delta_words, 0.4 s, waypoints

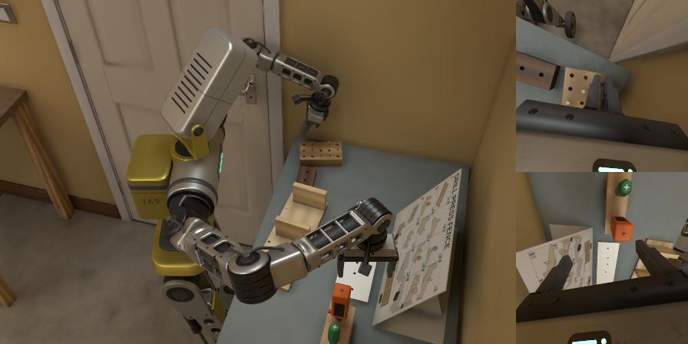R 194 1128 733, 0 100 0, -100 0 4, 104. L 92 1331 1460, -37 93 5, 9 -1 100, 6. Base. Camera 1445, -4 73 69, 100 5 0

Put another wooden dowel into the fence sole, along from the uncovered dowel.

R right 0 L left 23 up 35 near 69 tipaway 1 cw 11 tipleft 2 close 6 B500500500
